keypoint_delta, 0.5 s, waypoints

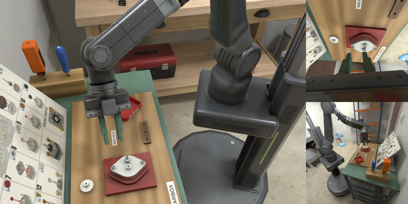R -106 576 412, 12 86 -49, 94 6 35, 26. Base. Camera 1564, 0 73 68, 100 0 0

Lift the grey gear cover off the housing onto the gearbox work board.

R546530457487495494492490476 B501500500
